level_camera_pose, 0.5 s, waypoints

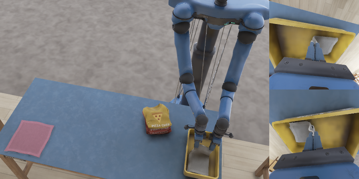R 441 1596 848, -1 96 -27, 22 26 94, 6. L 539 1594 826, -13 96 -25, -20 -27 -94, 7. Base. Camera 1691, 1 77 64, 100 -1 0
R610899462499596473522526594006 L635898456487596475480473406007 B500500500

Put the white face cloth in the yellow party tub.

R612907469501598480522519596004 L636907463489598483479481404005
